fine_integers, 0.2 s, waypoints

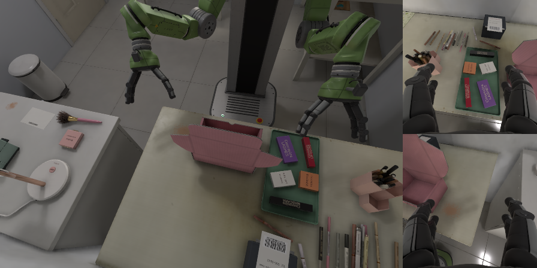R 527 -319 162, 72 23 -66, 31 -95 0, 126, tips 18 -74 147, 18 74 147, -18 74 147, -18 -74 147. L 574 237 178, 73 5 -68, 7 -100 0, 126, tips 18 74 147, 18 -74 147, -18 -74 147, -18 74 147. Base. Camera 888 -16 691, -43 -17 -89, -22 97 -8
52739,-31940,16236,-27178,-4296,-12324,12610,1842,-7386,14666,1842,7369,14672,-1842,7371,14671,-1842,-7370,14671,57418,23690,17809,-28485,-1037,-12517,12610,1842,7398,14658,1842,-7406,14654,-1842,-7406,14655,-1842,7404,14656,0,0,0

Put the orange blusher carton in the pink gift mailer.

52730,-31963,15433,-27184,-4300,-12327,12610,1842,-7381,14669,1842,7362,14675,-1842,7362,14675,-1842,-7362,14675,57473,23754,16978,-28486,-1044,-12523,12610,1842,7402,14656,1842,-7409,14653,-1842,-7410,14653,-1842,7410,14652,13,10,3
